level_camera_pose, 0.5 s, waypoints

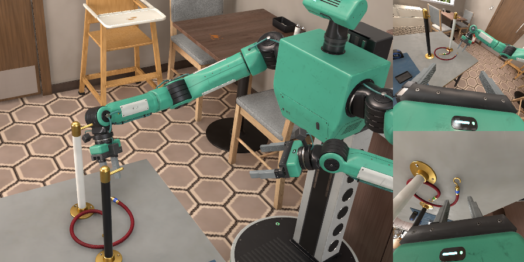R -219 1129 1417, 25 87 -43, 49 27 83, 45. L 231 880 1208, -86 38 33, 33 -8 94, 110. Camera 1209, 3 55 84, 100 -6 0
R445782604525587457549527583045 L558720552414538533533492594110

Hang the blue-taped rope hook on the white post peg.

R445786601525589462562516577042
